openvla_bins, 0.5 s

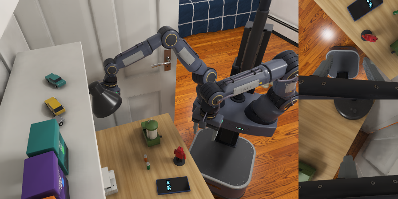R -216 30 1162, -13 84 52, -77 -42 48, 0. L 234 147 916, 5 75 66, -85 -32 43, 69. Camera 1707, -5 -75 -66

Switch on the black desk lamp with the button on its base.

65 194 133 90 136 183 0 77 153 166 129 131 130 146
